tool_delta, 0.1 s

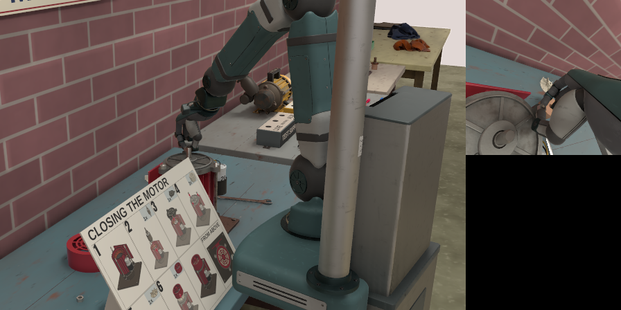R -105 532 1486, -3 100 -2, -55 0 84, 2, tips 18 34 106, 19 58 109, 6 44 69. Base. Camera 720, 1 34 94, 100 -2 0

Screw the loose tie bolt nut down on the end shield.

R500500500500500500498t501499500i499502500m500500499 B500500500
